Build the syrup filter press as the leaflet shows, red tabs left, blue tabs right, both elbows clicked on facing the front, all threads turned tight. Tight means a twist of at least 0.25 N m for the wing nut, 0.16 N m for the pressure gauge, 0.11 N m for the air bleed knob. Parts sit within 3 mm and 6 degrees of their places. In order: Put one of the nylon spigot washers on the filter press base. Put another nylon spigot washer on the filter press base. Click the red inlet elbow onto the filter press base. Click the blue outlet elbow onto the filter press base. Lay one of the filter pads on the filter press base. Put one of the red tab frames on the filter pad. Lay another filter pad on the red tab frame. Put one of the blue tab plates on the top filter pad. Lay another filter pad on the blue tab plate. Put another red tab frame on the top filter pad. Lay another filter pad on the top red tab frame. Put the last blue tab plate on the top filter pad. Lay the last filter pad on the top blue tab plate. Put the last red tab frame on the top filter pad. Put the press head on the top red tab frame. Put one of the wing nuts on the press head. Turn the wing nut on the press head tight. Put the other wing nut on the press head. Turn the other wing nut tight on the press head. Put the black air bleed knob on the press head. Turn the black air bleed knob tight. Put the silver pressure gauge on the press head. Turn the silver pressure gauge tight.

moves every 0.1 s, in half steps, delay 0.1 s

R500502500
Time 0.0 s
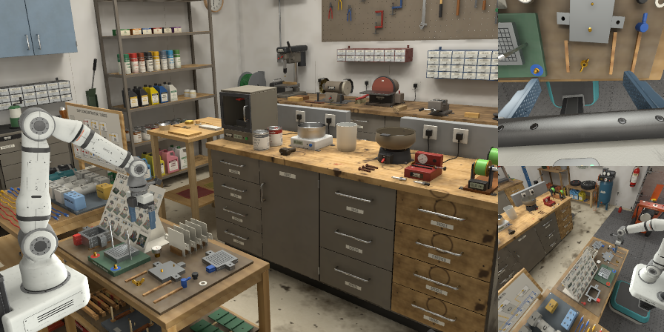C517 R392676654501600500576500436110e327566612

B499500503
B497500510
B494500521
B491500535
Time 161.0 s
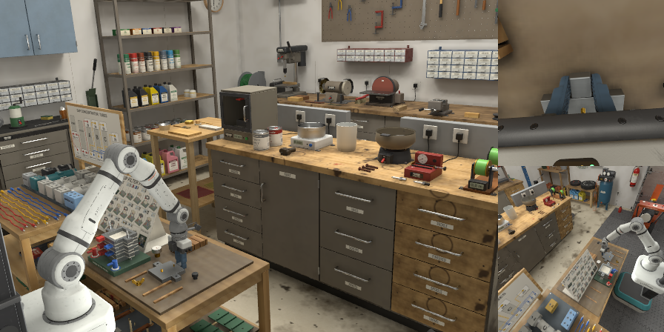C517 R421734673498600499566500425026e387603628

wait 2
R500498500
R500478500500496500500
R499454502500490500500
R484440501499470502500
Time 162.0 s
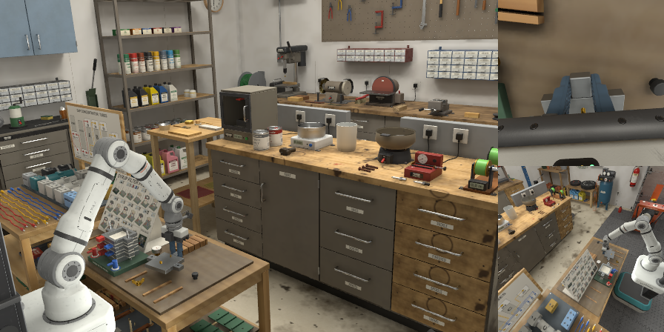C517 R415719674499600500589501455026e377594621

R449452504499436502500
R452450504499436502500
R450452503499436502500
R449454504499436502500
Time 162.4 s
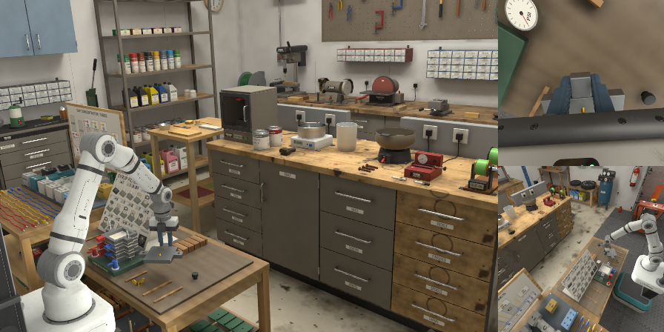C517 R404710675499600500600501501026e369588616

R449454504499434502500
R449454504497434500500
R449454504498436499500
R446458505498436499500
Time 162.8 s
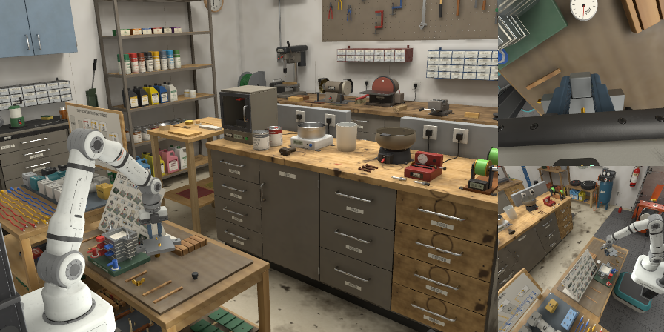C517 R394700676499600500589501546026e361584611

R444460505500436500500
R442466504497434500500
R439468504498434499500
R438472506498436499500
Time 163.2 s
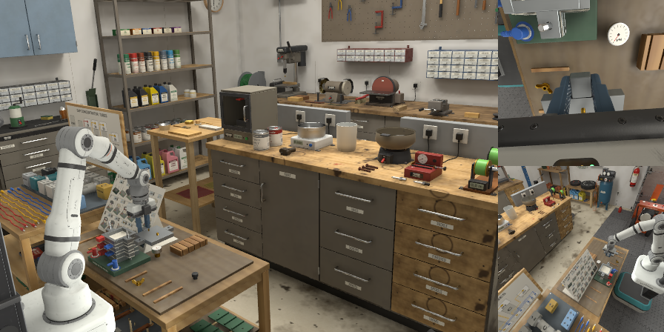C517 R383694677499600500562501578026e357582607

R436476505501436498500
R436482505501436498500
R435488506500436497500
R434492505498436499500
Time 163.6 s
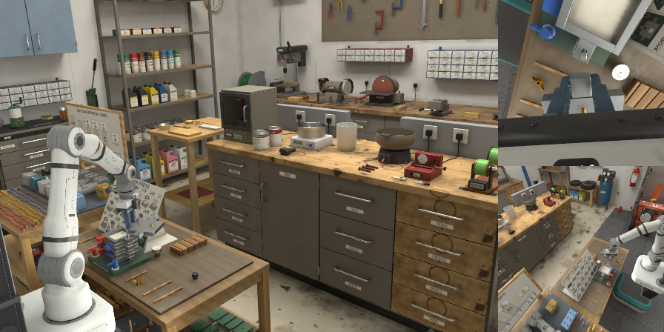C517 R368689679499600500514500599026e350580603

R434496505500436497500
R434496505501436498500
R432498507501436498500
R434498508501436498500
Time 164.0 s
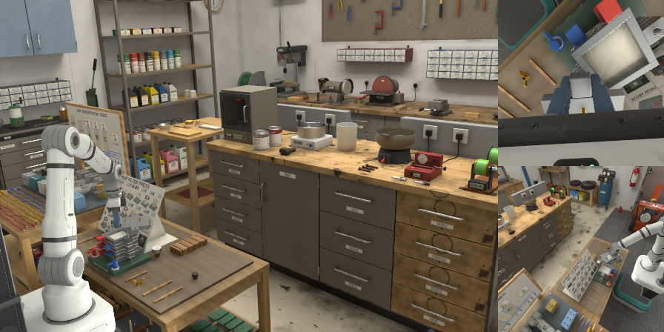C517 R356688680499600500473500596026e347580603

R438500506501438498500
R449510504502450497500
R465518504502464497500
R483516502501482498500
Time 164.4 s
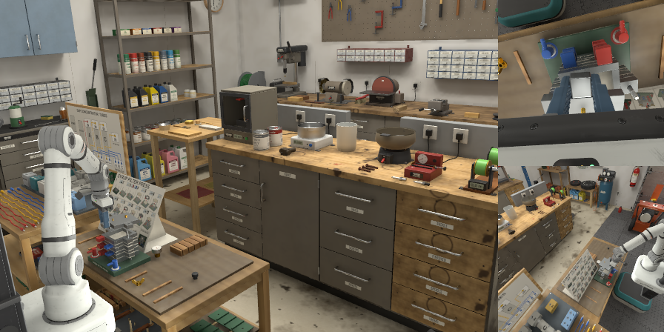C517 R343689682499600499434500576026e344580605

R494504501503494500500
hold
hold
hold
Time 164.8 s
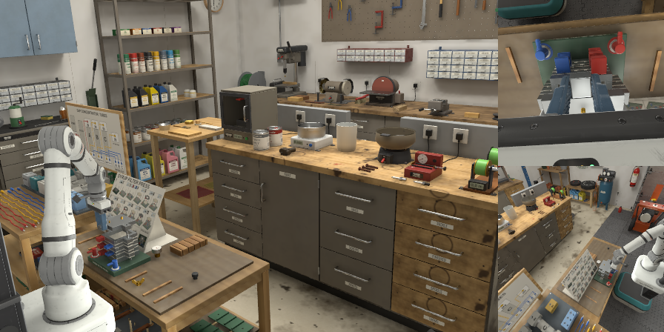C517 R340691682499600500428499570026e343581606

R503500500502500497500
R501502498505500494500
R500506497509500492500
R498510499509500492500
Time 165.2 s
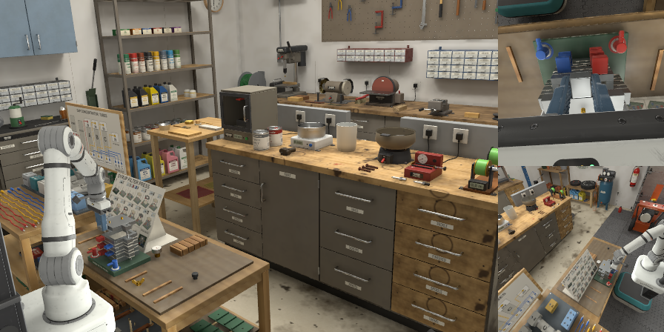C517 R340692682501600502428500570026e342580605

R500514500
R500520500
R501522498
R501522498
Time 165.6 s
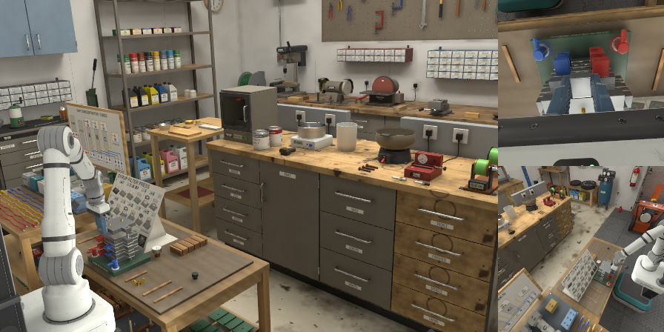C517 R340696682503600503428500570026e342581607

R502518501
R502512501
hold
hold
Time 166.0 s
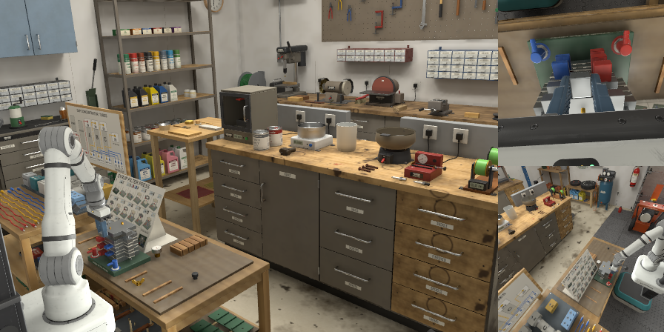C517 R340699682504600504428500570026e342581609

R500502500
hold
R500500500
R498496499
hold
R500500500
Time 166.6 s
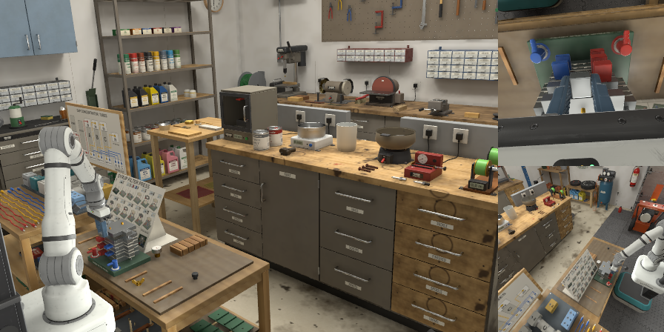C517 R340699682503600503428500570026e342581609

R501502498
R501502498
hold
hold
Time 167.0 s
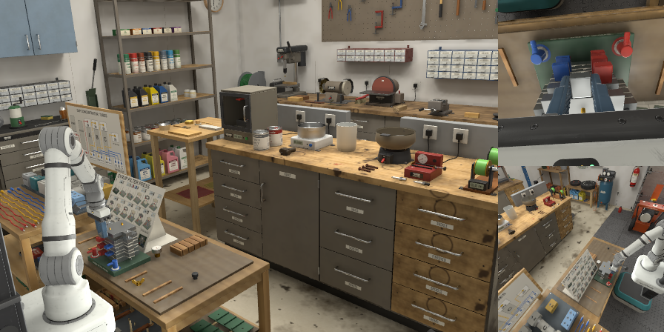C517 R340699681503600503428500570026e342582609

R502508501
R500516500
R500518500502502497500
R500512500
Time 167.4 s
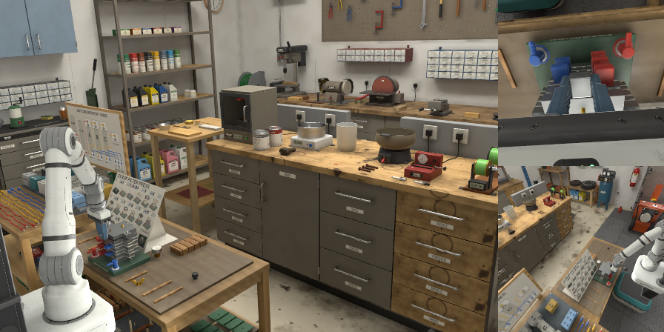C517 R340702682503600503429500570026e342582611

R500506500
hold
hold
R500498500
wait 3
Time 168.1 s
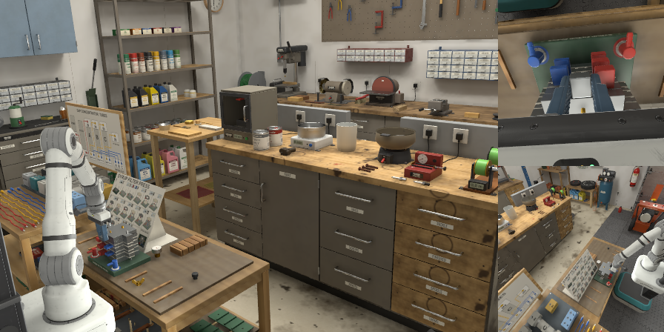C517 R340703682503600503429500570026e342583611

hold
hold
hold
hold
R500502500500500500512
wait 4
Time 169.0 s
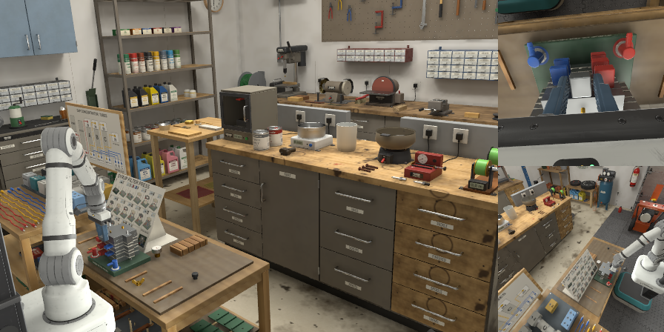C517 R340703682503600503429500570036e342583612

hold
R500496500
R500478500500502500500
R505460496500508500500
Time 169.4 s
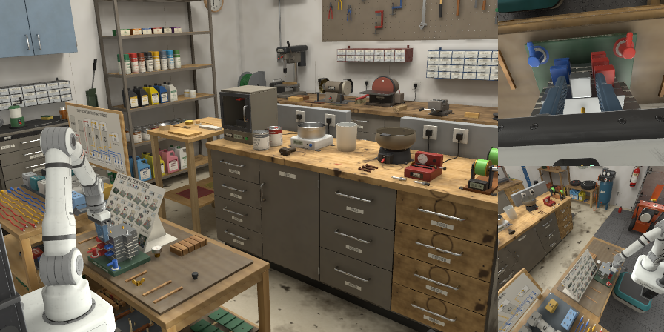C517 R340702682503600503429500570038e342582610

R520458483500532500500
R538472466500558503500
R556496449500578503500
R567518438500592503500
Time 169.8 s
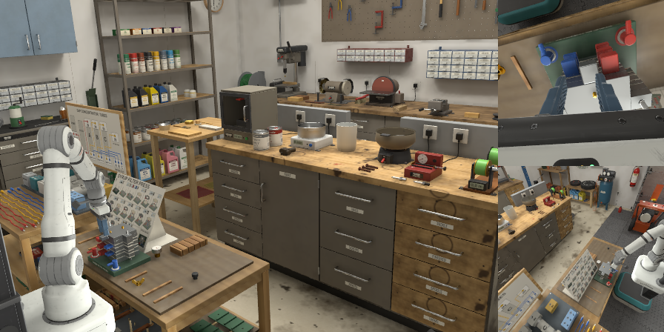C517 R346694677503600503452499587038e344579601

R572532434500598503500
R572536434500598503500
R571536436499598502500
R571536436499598502500
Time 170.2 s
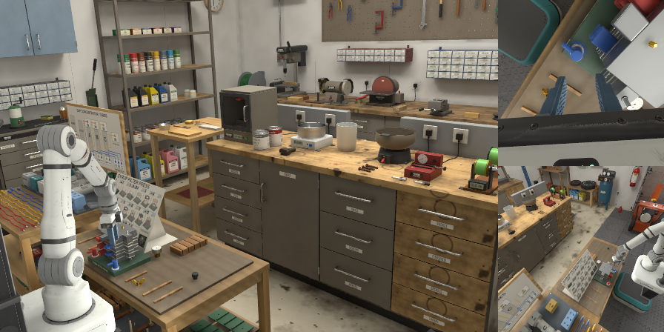C517 R360701663501600502519498598038e348578597

R571538436499598502500
R571538436499598502500
R571538436497596500500
R566542442498590499500
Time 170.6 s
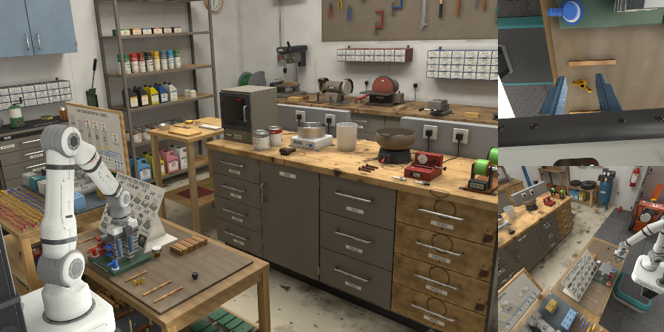C517 R375708650500600501578500562038e353578596

R546548459498566499500
R524550478498540499500
R509534492498518499500
hold
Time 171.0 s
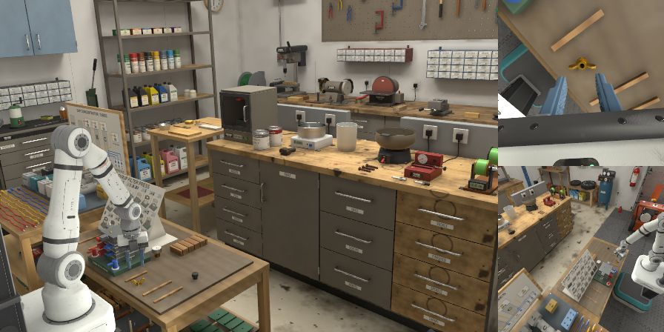C517 R383717642500600500597500524038e359580601

hold
hold
R500512500500500500522
R500522500
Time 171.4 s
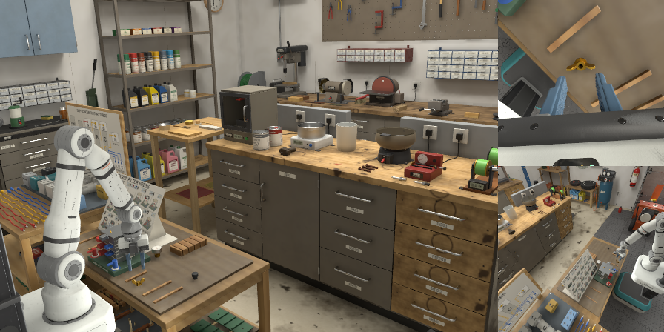C517 R383718642500600500597500523038e359580601

R500530500
R500532500500498500500
R500538497
R498542499
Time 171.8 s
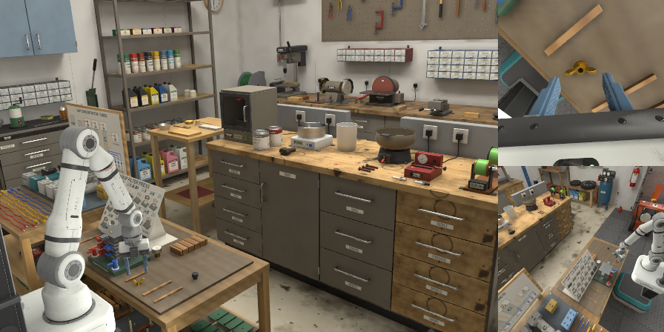C517 R383724642500600500597500524060e363583607

R500540500
R500534500
R500520500
R500510500
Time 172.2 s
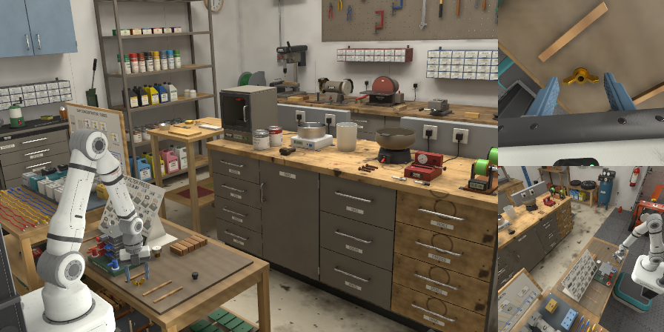C517 R383730642500600500597500524060e367586613

R500502500
hold
R500502500500500500460
R500502500500500500460
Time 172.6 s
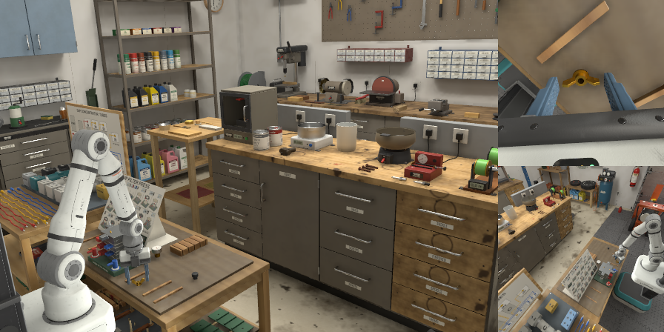C517 R383731642500600500597500524060e367587614

R500502500500500500460
R500502500500500500460
R500502500500500500490
R500502500500500500490
R500498500500500500490
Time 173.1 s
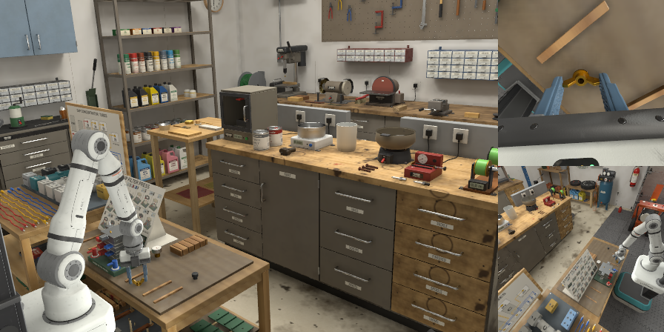C517 R383731642500600500597500524047e367587614

R500478500
R499456504
R492436521500496500500
R482424541500492500500
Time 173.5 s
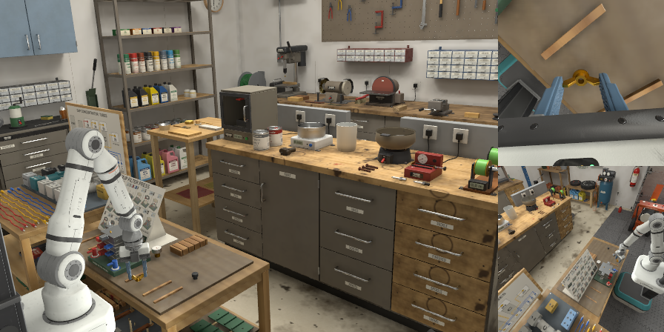C517 R383723643500600500597500525047e362583607

R475420556500490500500
R472418564500490500500
R470420567500490500500
R468420569500488503500
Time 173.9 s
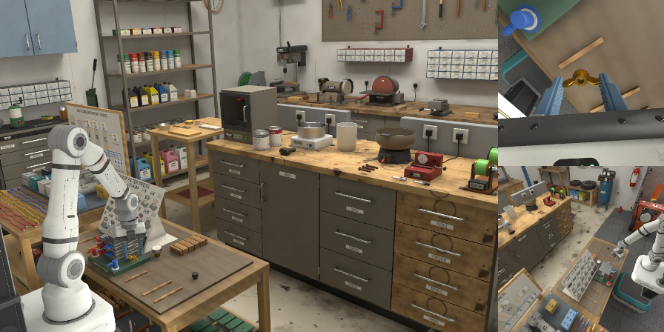C517 R378707654501600500595499531047e355579600

R470422570500488503500
R470426573502490501500
R466436579500490500500
R462452581500490500500
